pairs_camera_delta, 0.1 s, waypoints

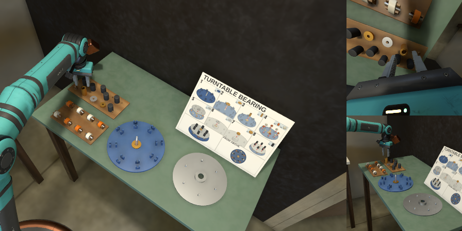R -422 -151 1226, -14 58 81, -99 -8 -12, 42. Camera 1847, 14 -58 -81

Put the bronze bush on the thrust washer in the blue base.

position x=-1 y=+0 z=+0
